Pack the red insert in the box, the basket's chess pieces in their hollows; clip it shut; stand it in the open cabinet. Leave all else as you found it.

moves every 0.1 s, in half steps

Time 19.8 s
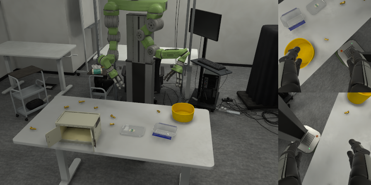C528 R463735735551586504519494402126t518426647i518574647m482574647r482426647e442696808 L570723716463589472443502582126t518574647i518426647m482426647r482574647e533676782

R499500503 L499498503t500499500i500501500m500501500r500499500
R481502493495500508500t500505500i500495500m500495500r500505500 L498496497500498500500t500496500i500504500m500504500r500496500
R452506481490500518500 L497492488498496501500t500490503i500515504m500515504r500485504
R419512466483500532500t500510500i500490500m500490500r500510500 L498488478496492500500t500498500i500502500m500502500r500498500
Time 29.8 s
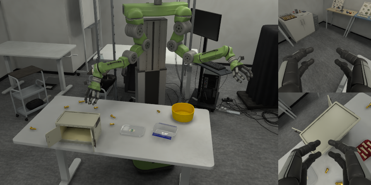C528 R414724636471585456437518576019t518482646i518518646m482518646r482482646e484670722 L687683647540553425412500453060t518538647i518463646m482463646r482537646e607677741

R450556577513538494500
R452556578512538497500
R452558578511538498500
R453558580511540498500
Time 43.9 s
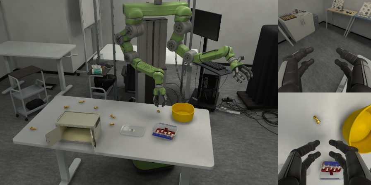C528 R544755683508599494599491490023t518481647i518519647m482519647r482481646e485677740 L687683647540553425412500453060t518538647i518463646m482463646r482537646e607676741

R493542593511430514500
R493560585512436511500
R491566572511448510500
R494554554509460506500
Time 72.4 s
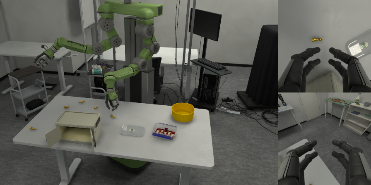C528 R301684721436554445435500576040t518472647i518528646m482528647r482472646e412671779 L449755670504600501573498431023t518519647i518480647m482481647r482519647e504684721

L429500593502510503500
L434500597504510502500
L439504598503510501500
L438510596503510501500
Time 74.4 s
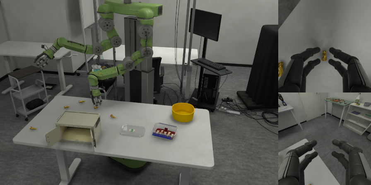C528 R301684721436554445435500576040t518472647i518528646m482528647r482472646e412671779 L412773717504600503557500418023t518519647i518480647m482481647r482519647e482686725

L504540502
L503522501
L503508501
hold
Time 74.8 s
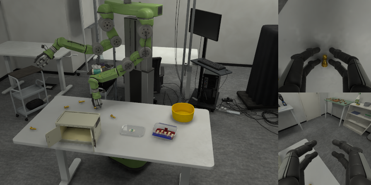C528 R301684721436554445435500576040t518472647i518528646m482528647r482472646e412671779 L412781718504600503556500417023t518519647i518480647m482481647r482519646e480687725

Lt500497500i500503500m500503500r500497500
Lt500495500i500505500m500505500r500495500
Lt500495500i500505500
Lt500495500i500505500m500505500r500495500
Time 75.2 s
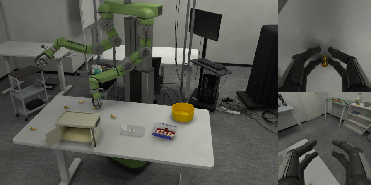C528 R301684721436554445435500576040t518472647i518528646m482528647r482472646e412671779 L412781718504600503556500417015t518515647i518484647m482485647r482516646e480687725

Lt500495500i500505500m500505500r500495500
Lt500495500i500505500m500505500r500495500
Lt500495500i500505500m500505500r500498500
Lt500495500i500506500m500500499r500500499
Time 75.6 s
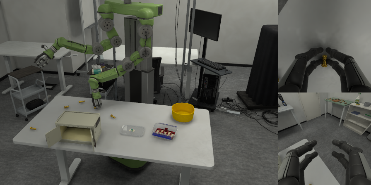C528 R301684721436554445435500576040t518472647i518528646m482528647r482472646e412671779 L412781718504600503556500417005t518510647i518489647m482487647r482513647e480687725

Lt500495500i500506500
Lt500499499i500502499m500503499r500497499
Lt500496498i500506497m500509498r500491498
Lt500497498m500509498r500492498
Lt500493497i500511495m500514495r500487495
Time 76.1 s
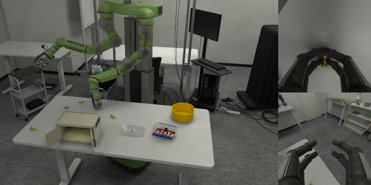C528 R301684721436554445435500576040t518472647i518528646m482528647r482472646e412671779 L412781718504600503556500417000t518506646i518494646m482489647r482512647e480687725

Lt500498499i500503498m500506498r500494498
L503500501
L503498501
L503486501
L505468497500498500500
L514444484500484500500
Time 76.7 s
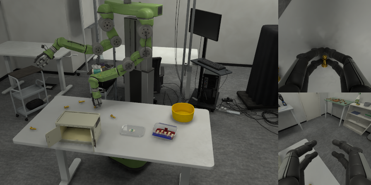C528 R301684721436554445435500576040t518472647i518528646m482528647r482472646e412671779 L412779718504600503556500417000t518506646i518493646m482489647r482512647e482686725

L528426470498468501500
L541416457497454499500e554490496
L548414445497446499500
L552420433497440499500
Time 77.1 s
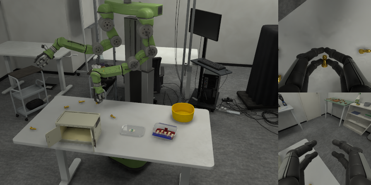C528 R301684721436554445435500576040t518472647i518528646m482528647r482472646e412671780 L420762710502600502577500436000t518506646i518493646m482489647r482512647e492684725

L554430425496438498500
L558448416496430498500
L557464407496424500500
L558482401496424500500
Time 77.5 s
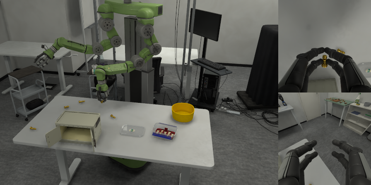C528 R301684721436554445435500576040t518472647i518528646m482528647r482472646e412671779 L431751693501600501598499479000t518506646i518493646m482489647r482512647e500681724

L559490399496424500500
L561498399496424500500
L568500402496426500500
L575500409496430500500
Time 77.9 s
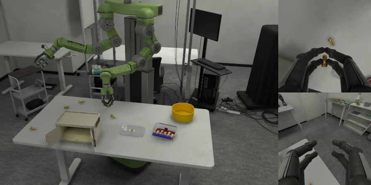C528 R301684721436554445435500576040t518472647i518528646m482528647r482472646e412671779 L443750673500600500595500531000t518506646i518493646m482489647r482512647e503680721

L584500416496434500500
L590500421496438500500
L593498426497440502500
L596498431497440502500
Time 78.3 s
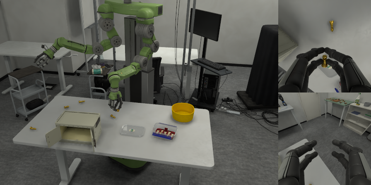C528 R301684721436554445435500576040t518472647i518528646m482528647r482472646e412671780 L460750656499600498573502569000t518506646i518493646m482489647r482512647e506679719

L600500434497440502500
L599502437497442502500
L602500440497440502500
L607500448497436502500
